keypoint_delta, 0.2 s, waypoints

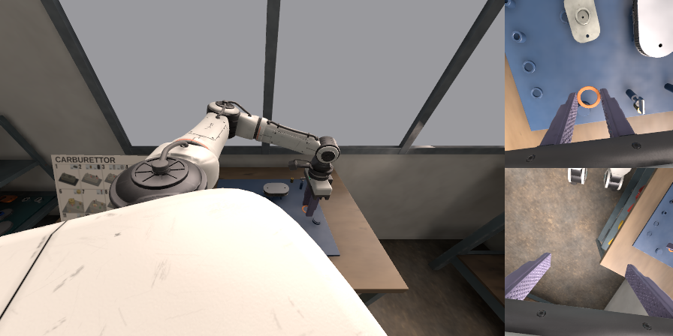R 347 160 46, 0 100 0, -34 0 94, 128. L 209 513 412, 0 100 1, 0 -1 100, 39. Base. Head 70 38. Camera 583, 0 61 79, 100 0 0

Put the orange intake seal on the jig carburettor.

L454486519500500496500500505 B500500500 E500500
